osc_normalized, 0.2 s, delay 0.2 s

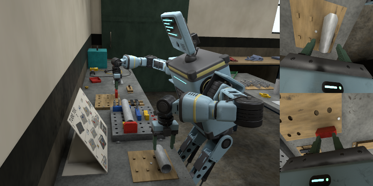R 448 -544 106, 0 0 -100, -6 -100 0, 38. L 389 357 102, 0 0 -100, -99 11 0, 69. Base. Camera 742 1139 649, -27 -91 -33, -96 27 4

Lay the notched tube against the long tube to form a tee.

[0.000, 0.000, 0.000, 0.000, 0.000, 0.000, 0.32, 0.001, 0.005, -0.025, 0.000, 0.000, 0.000, -0.26, 0.000, 0.000, 0.000]
